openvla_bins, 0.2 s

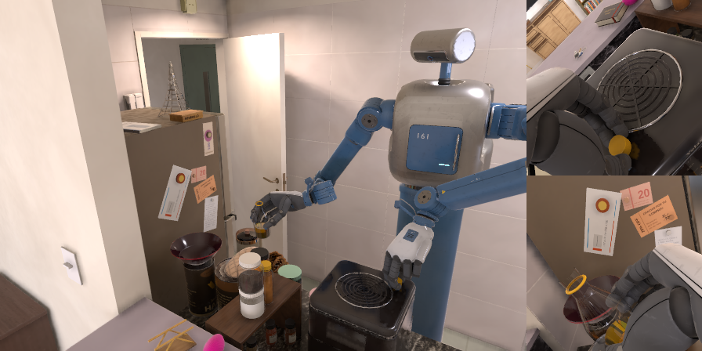R -10 177 1384, -67 68 -30, -64 -33 70, 55, tips 21 27 176, 30 102 178, 6 106 178, -17 105 173, -40 102 155. L 439 340 1144, 3 94 33, 77 -24 60, 18, tips 21 -46 176, 34 -86 178, 9 -85 178, -14 -61 79, -31 -60 72. Camera 1957, -3 -94 -34

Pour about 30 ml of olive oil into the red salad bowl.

92 120 153 135 137 129 76 128 128 128 128 128 128 128 128 128 128 128 128 128 128 128 128 129 128 128 129 128 6 128 128 128 128 128 128 128 128 128 128 128 128 128 128 128
